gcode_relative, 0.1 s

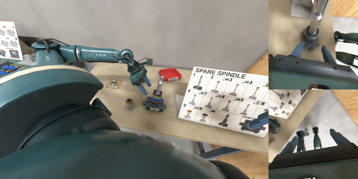R 387 -155 274, 0 0 -100, 0 -100 0, 110. L 386 264 146, 23 -54 -81, -92 -38 0, 61. Base. Head 46 46. Camera 85 58 509, 48 50 -72, 72 -69 0

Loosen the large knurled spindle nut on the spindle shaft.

T2 G91 G1 X3.9 Y-4.4 Z1.0 A0.1 B0.1 C0.4 S60.8
